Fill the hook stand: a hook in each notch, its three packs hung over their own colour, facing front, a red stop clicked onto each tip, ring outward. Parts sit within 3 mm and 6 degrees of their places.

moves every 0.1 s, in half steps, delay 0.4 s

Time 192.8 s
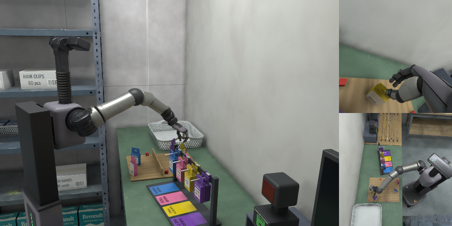C515 R520646648507599512589500455014t512526605i520553606m505552605r492534556e456570597

R495524498
R497514499
hold
hold
hold
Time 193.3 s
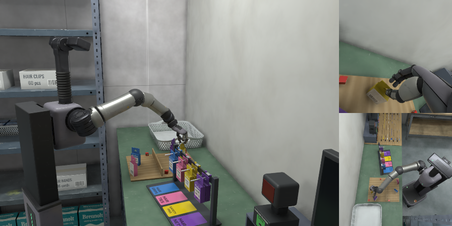C515 R520649648506599512590500455014t512526605i520553606m505552605r492534556e456571597

hold
Rt500506500i500493500m500495500
hold
Rt500506500i499492499m500495500
Rt500506500i499493499m500495500
R497486499t500505500m500495500
R497466497t501503499i500499499m500499499
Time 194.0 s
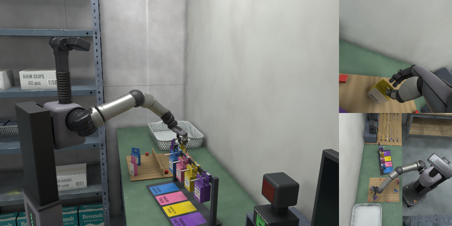C515 R520651648506599512590501456009t512529605i521550606m505550605r492534556e456572598

R499444475500504500500t501508497i499497498m500498498r500500499
R503426437500512500500t501509496r500500497
R504428394500528500500t501509497i499495499m500496498e503424431
R504444358500548500500e505430424
R487464339500568500500r500500498e500436428
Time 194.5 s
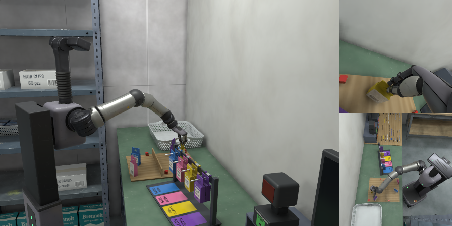C515 R520648647506599512590501456000t512533605i520544606m505546606r492534556e456569596

R461478333500580500500r500500498e490438436
R431486338498588501500e481438441
R405488347498590501500r500500498e474440446
R386488356498592501500e468444448
R375490364498592501500e466446448
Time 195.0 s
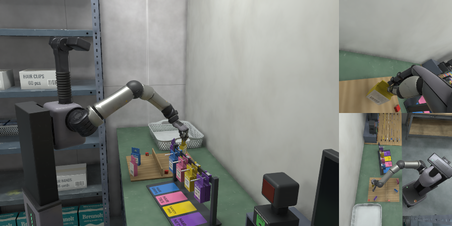C515 R520638627508599512578501437000t512534605i520544606m505546605r492534552e456557585

R373490367496592501500r500501499e461448450
R377490364496592501500e449446470
R395490355496592501500e437448491
R418486343496592501500e437456508
R453484334498594501500r500501499e457474517
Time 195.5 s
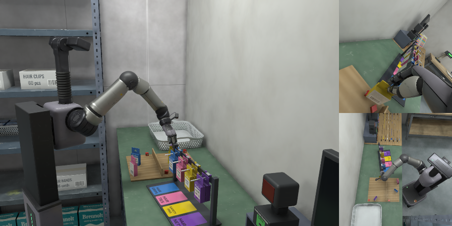C515 R501635594514599505522502403000t512534605i520543606m505546605r492534550e449543572

R491482329498594501500e490496519
R530482330500594500500e528524520
R562480335500592500500e564546494
R582480343499586498500e585562459
R588482349497578499500e593574428
